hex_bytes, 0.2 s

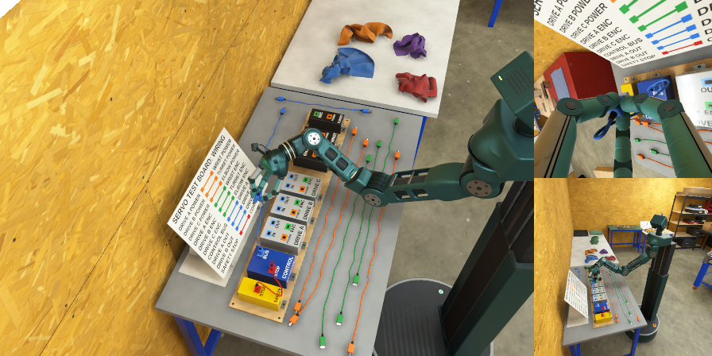R -91 1259 936, -51 73 -45, 76 63 16, 6, tips 0 -13 152, 5 3 148, -13 8 152. Base. Camera 1556, -4 78 62, 100 5 0

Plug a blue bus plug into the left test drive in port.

80481B83578984D7B0FFF800800800800800800800800800800800800
